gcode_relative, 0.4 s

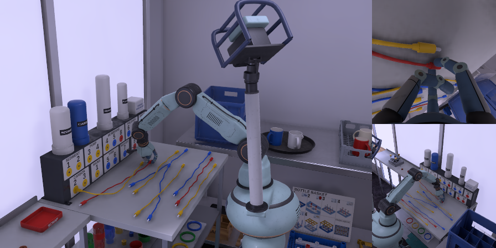R 563 -147 14, -2 -47 -88, -3 -88 47, 19, tips 0 29 102, 12 1 145, -12 2 145. Base. Camera -283 1545 889, 33 -88 -33, -93 -36 2

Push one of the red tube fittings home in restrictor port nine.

G91 G1 X0.0 Y-0.2 Z2.1 A0.0 B0.0 C0.0 S4.5
M100 (index) 0.2 1.4 0.3
M100 (middle) -1.0 1.9 1.3
